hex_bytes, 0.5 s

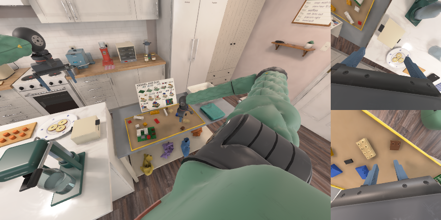R 149 757 680, 0 100 0, -39 0 -92, 43. L -564 314 534, 0 100 0, -71 0 -70, 110. Camera 848, 0 69 73, 100 0 0

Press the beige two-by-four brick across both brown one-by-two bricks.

A0C5968E680581059A9B9800801800800800800000
